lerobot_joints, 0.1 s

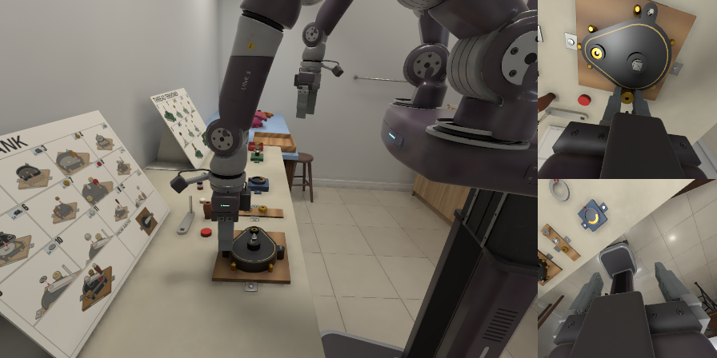R joints 10 7 25 116 0 32 0, 366 -240 258, 0 0 -100, -16 -99 0, 94. L joints 5 47 32 84 1 16 -168, 451 225 49, 1 0 -100, -31 95 -1, 23. Torso joints 845. Base. Camera 273 661 387, 20 -90 -38, -97 -24 7
{"right_j1.pos": 9.6, "right_j2.pos": 7.4, "right_j3.pos": 24.6, "right_j4.pos": 115.7, "right_j5.pos": -0.1, "right_j6.pos": 32.2, "right_j7.pos": 0.0, "right_grip.pos": 100, "left_j1.pos": 5.3, "left_j2.pos": 47.0, "left_j3.pos": 32.0, "left_j4.pos": 84.5, "left_j5.pos": 0.7, "left_j6.pos": 16.0, "left_j7.pos": -167.7, "left_grip.pos": 25, "t1.pos": 845.5, "forward.pos": 0.0, "left.pos": 0.0, "turn_left.pos": 0.0}

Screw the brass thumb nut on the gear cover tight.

{"right_j1.pos": 9.5, "right_j2.pos": 7.4, "right_j3.pos": 24.6, "right_j4.pos": 115.7, "right_j5.pos": -0.1, "right_j6.pos": 32.2, "right_j7.pos": 0.0, "right_grip.pos": 100, "left_j1.pos": 5.5, "left_j2.pos": 47.0, "left_j3.pos": 32.0, "left_j4.pos": 84.5, "left_j5.pos": 0.8, "left_j6.pos": 16.0, "left_j7.pos": -168.0, "left_grip.pos": 0, "t1.pos": 845.5, "forward.pos": 0.2, "left.pos": -0.2, "turn_left.pos": 0.0}
